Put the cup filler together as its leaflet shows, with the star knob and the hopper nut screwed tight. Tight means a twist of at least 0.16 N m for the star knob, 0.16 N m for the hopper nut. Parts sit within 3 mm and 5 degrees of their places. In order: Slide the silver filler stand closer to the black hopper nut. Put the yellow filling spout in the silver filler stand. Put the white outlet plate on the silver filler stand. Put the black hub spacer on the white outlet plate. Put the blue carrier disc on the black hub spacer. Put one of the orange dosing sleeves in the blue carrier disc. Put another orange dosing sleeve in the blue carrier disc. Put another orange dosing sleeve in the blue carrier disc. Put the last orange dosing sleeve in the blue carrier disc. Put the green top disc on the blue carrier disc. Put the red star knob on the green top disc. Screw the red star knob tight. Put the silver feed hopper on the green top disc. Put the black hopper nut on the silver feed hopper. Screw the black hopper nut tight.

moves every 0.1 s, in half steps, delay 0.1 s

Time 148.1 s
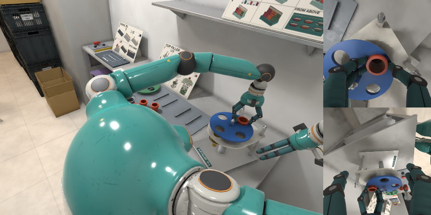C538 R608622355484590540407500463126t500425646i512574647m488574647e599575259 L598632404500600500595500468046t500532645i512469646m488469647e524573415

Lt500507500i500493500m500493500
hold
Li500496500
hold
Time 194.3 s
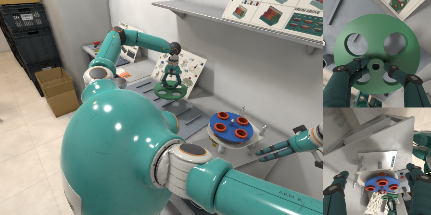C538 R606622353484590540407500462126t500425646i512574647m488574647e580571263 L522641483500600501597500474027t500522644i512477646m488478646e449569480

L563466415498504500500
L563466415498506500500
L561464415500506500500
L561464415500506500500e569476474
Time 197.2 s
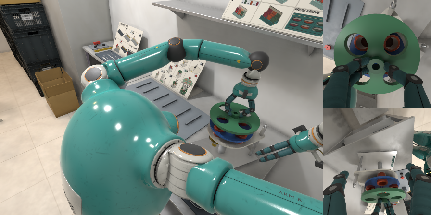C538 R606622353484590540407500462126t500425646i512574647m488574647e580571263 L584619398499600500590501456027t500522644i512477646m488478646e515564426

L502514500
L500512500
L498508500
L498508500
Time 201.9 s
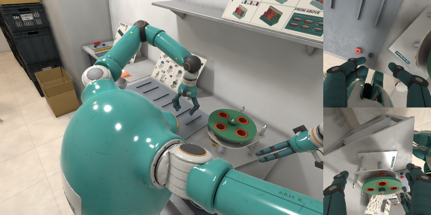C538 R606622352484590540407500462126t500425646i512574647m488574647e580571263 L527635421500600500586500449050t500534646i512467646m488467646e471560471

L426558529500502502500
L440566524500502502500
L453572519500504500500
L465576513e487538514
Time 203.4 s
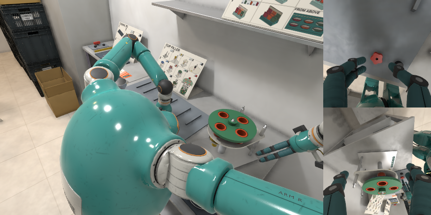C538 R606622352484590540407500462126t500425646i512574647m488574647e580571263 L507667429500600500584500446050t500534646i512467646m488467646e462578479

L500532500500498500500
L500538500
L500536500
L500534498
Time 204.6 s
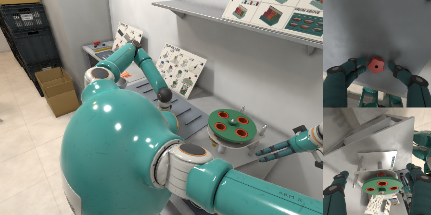C538 R606622352484590540407500462126t500425646i512574647m488574647e580571263 L508678429500600500585500447047t500533646i512468646m488469646e465585479

Lt500488500i500511500m500511500
Lt500495500i500508500m500507500
Lt500488496i500507498m500509498
Lt500476489i500516494m500518493
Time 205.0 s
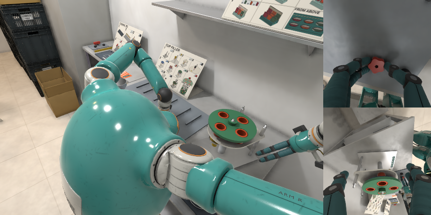C538 R606622352484590540407500462126t500425646i512574647m488574647e580571263 L508678429500600500585500447030t500524646i512478647m488476647e465585479

Lt500466482i500523490m500526489
Lt500473487i500518493m500522491
Lt500476489m500522492
Lt500476490
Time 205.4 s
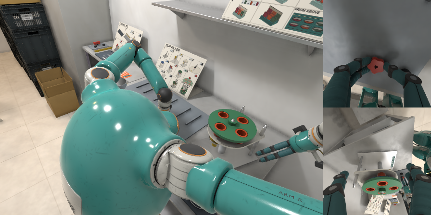C538 R606622352484590540407500462126t500425646i512574647m488574647e580571263 L508678429500600500585500447026t500521645i512479646m488476647e465585479

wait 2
L500474500500498500500
L502444498
L509418498500496500500
L518404494500494500500e494434491
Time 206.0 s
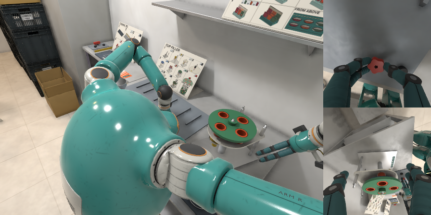C538 R606622353484590540407500462126t500425646i512574647m488574647e580571263 L508673429500600500585500448027t500521645i512479646m488476647e464582479

L531398488500492500500t500475489i500519493m500524491e507432485
L545402483500492500500t500472487i500522492m500526490e521442480
L558412478500492502500t500469484i500524490m500528488e536452475
L569418474500490502500t500469485
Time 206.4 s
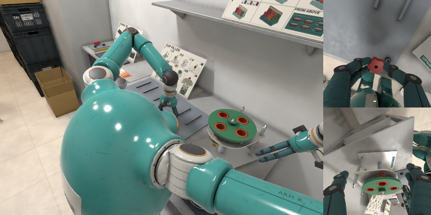C538 R606622353484590540407500462126t500425646i512574647m488574647e580571263 L516649426501600500588499453026t500521645i512479646m488477647e467566475

L578430468500488500500t500475489i500519493m500523491
L585442465500488500500t500477490i500517494m500522492
L590450464500490500500
L592454462500490500500t500476490
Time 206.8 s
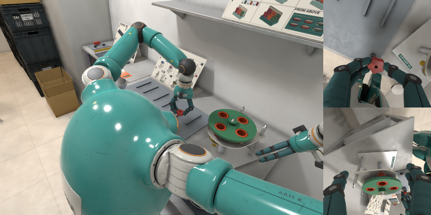C538 R606622352484590540407500462126t500425646i512574647m488574647e580571263 L531636420500600500592500460026t500521645i512479646m488477647e477561469

L594456463500488500500
L594456463500488498500
L594456463500488498500
L594456461500488498500t500475489i500519493m500524491e563486425
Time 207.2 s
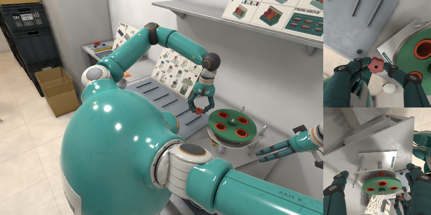C538 R606622352484590540407500462126t500425646i512574647m488574647e580571263 L551626411500600500595500468026t500521645i512479646m488477647e492559457

L594456463500488498500
L594458463500488498500i500518493m500523491
L590472464500488500500t500473488i500520493m500525491
L585488467500490498500t500470486i500522491m500527489
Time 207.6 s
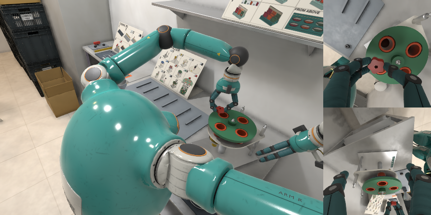C538 R606622352484590540407500462126t500425646i512574647m488574647e580571263 L573615402500600500597500477026t500521645i512479646m488477647e509558434

L558518478500492498500t500467483i500525489m500530487
L526538491
L508530500500498498500t500470485i500523491m500528488
L502510502t500475489i500518493m500523491
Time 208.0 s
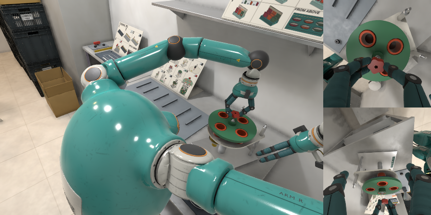C538 R606622352484590540407500462126t500425646i512574647m488574647e580571263 L583619398499600500598501482026t500521645i512479646m488477647e515563426

Lt500477490i500517494m500522492
hold
hold
hold
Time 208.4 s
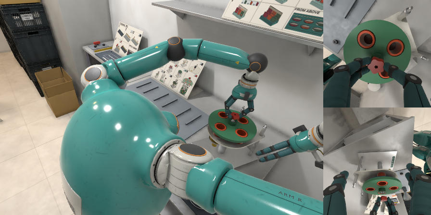C538 R606622352484590540407500462126t500425646i512574647m488574647e580571263 L584620398500600500598500482026t500522645i512479646m488477647e515563427

L500500500
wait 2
L502504500498500502500
L502508502
L502508502498500502500
hold
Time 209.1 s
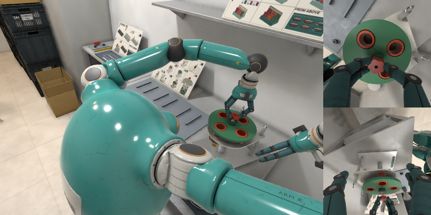C538 R606622352484590540407500462126t500425646i512574647m488574647e580571263 L584621398499600499598500482026t500522645i512479646m488477647e515564427

L500500500
hold
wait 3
L500500502500500502500
hold
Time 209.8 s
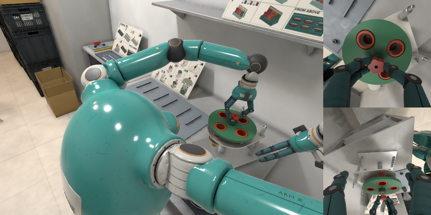C538 R606622352484590540407500462126t500425646i512574647m488574647e580571263 L584621398499600498598501482026t500522645i512479646m488477647e515565427

L500504500
L500506500
L500508500
L500510500
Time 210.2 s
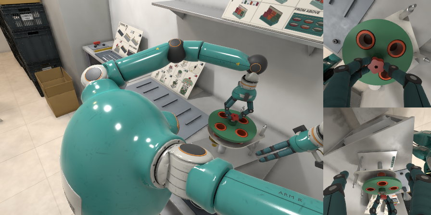C538 R606622352484590540407500462126t500425646i512574647m488574647e580571263 L584622398498600498598501482026t500522645i512479646m488477647e515565427

hold
hold
L500502500500546500500t500472487i500521492m500526489
L500502498500590500500t500469485i500523491m500529488
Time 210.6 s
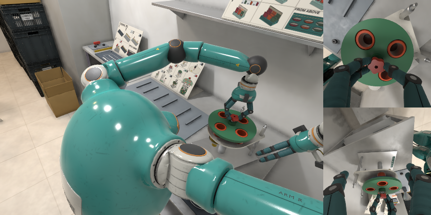C538 R606622352484590540407500462126t500425646i512574647m488574647e580571263 L584623398498600498595501470026t500522645i512479646m488477646e516566426

L500502498500608500500t500467484i500524490m500530487
L500502498500602500500
L500502500500566500500
hold
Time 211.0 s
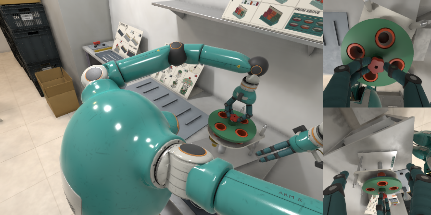C538 R606622352484590540407500462126t500425646i512574647m488574647e580571263 L584623398498600500556502417026t500521645i512480646m488477646e516568426

L500502500500504500500
hold
Lt500475489i500519493m500523491
Lt500491497i500507498m500508498
Lt500501500i500499500m500499500
Lt500502500i500498500m500498500
Lt500503500i500497500m500497500
Lt500503500i500497500m500497500
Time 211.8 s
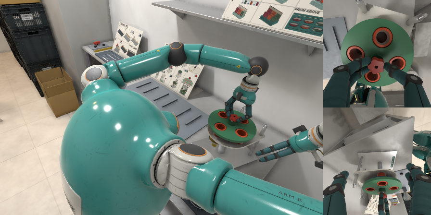C538 R606622352484590540407500462126t500425646i512574647m488574647e580571263 L584623398498600500554502416031t500524645i512477646m488475647e516568426

hold
Lt500502500i500498500m500499500
hold
Lt500501500i500498500
Lt500501500
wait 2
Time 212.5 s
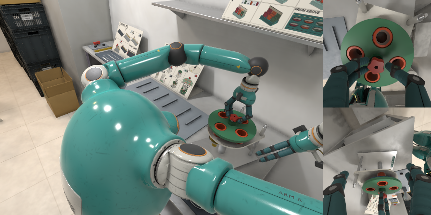C538 R606622352484590540407500462126t500425646i512574647m488574647e580571263 L584623398498600500554502416038t500528645i512473646m488473647e516568426

L490500510500484498500
L479500514499470496500
L468502497499464496500
L467502474500462498500
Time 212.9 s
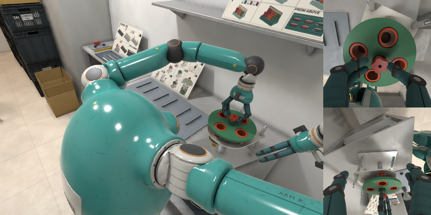C538 R607622352484590540407500462126t500425646i512574647m488574647e580571263 L581623398500600500568499427043t500533646i512473646m488473647e513566432

L496502462502464500500t500494499
L530500464500464500500t500495499
L542502495500464502500t500498500
L536500530500464500500t500500501
